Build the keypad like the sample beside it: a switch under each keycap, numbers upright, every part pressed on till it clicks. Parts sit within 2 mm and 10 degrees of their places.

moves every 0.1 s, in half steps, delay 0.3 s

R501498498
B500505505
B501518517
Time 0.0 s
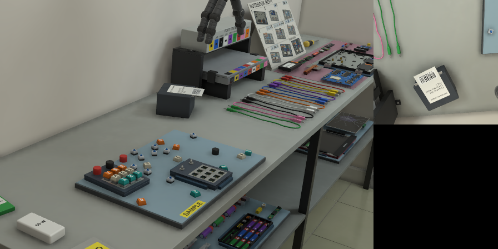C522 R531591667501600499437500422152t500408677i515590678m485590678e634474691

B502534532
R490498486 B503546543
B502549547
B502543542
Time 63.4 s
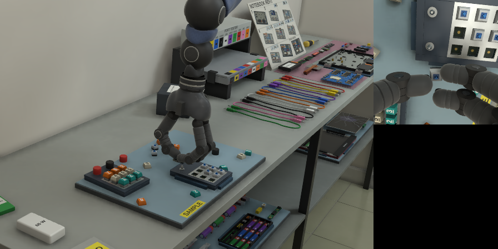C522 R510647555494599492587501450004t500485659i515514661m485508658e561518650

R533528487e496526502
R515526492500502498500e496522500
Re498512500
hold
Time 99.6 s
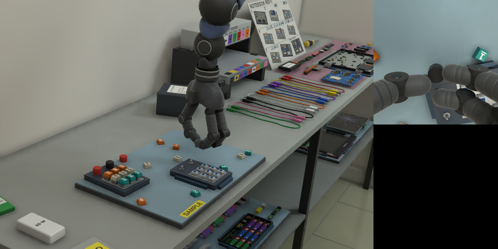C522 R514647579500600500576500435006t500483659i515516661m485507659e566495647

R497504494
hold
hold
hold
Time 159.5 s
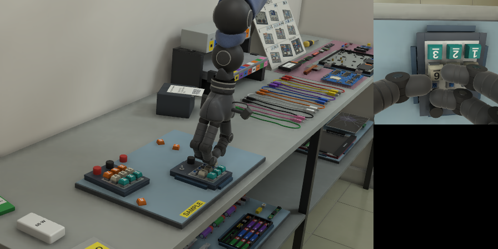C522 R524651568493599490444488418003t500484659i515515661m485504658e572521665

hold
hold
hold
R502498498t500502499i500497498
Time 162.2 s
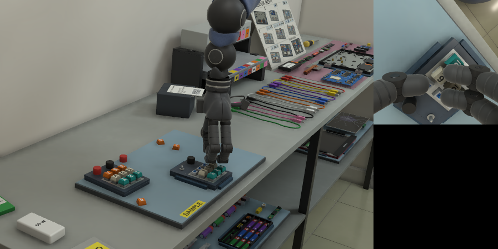C522 R525651569504599489537489408013t500481659i515517660m485517660e570513660

R506498499502408498500
R504496500500406500500e479462452
R504496500500408500500
R506498499502408500500
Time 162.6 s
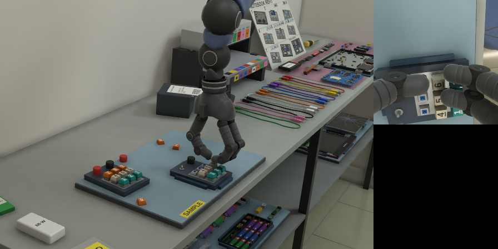C522 R526651569510599494586488451013t500481659i515517660m485517660e566505652

R506498499502408500500e483464450
R506498499502408500500
R506496497500408500500e487462449
R506496499500406500500
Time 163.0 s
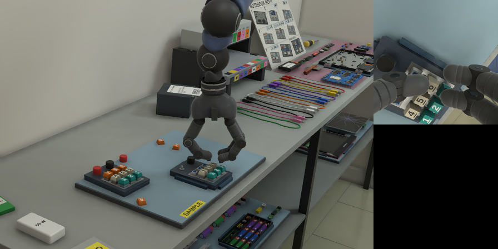C522 R527651570512599502598488515013t500481659i515517660m485517660e562496642

R506496499497418506500
R506500501487442513500
R506504501485466514500
R502514502491486509500
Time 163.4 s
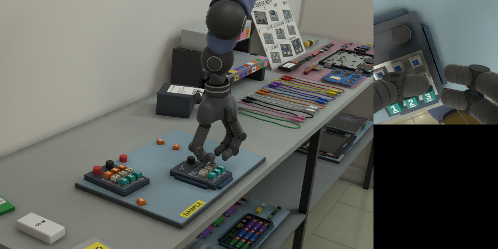C522 R528650570507600507569490571013t500481659i515517660m485517660e561489633

R497522494
R493528489
R495528490e489540513
Rt500496506
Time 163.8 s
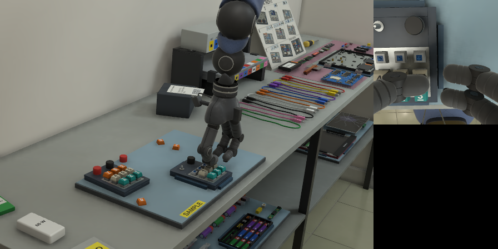C522 R528653570500600500558500582012t500483657i515517660m485517660e563490640

Rt500493508
R502518502502500498500t500492509
Rt500490511
Rt500489512
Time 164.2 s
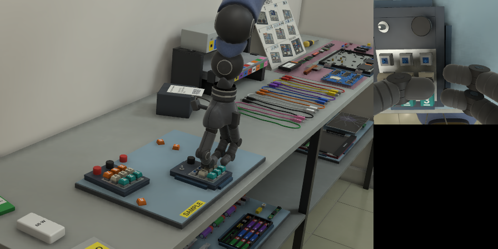C522 R527654569499600499558501582007t500487651i515517660m485517660e563494642

R502502502502502498500t500485513i500502500m500502500
R498476504502504498500t500484514
R484464516502508498500t500483513
R465470534500516496500t500488508
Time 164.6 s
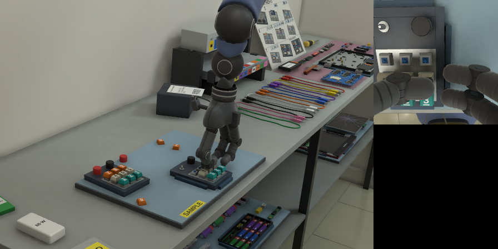C522 R527654569499600499557501582009t500486654i515517660m485517660e564493642

R449480554497524494500t500503497e519500530
R437486571497530494500t500509493e520514538
R428490578498532496500t500509493e522546558
R426496580496534496500t500505496e520558560
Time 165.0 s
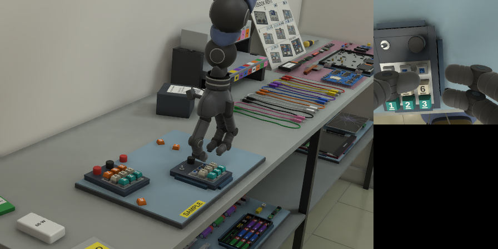C522 R521648576502600498566500576026t500470666i515519660m485519660e567491646

R426500582496534496500
R426502580496534498500
R431504572498530498500
R442508562498526498500
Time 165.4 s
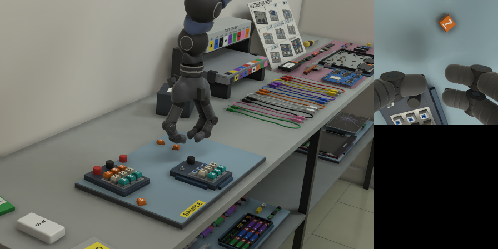C522 R505647593504600494582500558017t500479659i515519660m485519660e572499657

R457518547498520500500
R475534529498512500500
R489536511500506502500
R496518500
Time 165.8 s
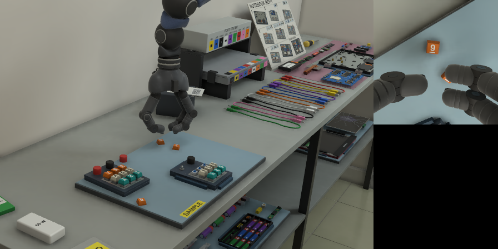C522 R493650607505599491591500541017t500479659i515519660m485519660e572506660

hold
hold
R502498498
R500504498
